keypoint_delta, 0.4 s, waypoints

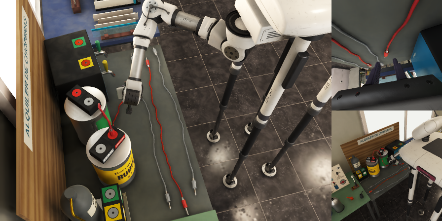R -174 1234 891, -17 68 72, -97 0 -23, 34. Base. Camera 1305, 0 85 52, 100 0 0

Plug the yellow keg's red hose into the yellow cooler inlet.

R491510519509500500507499505 B500500500
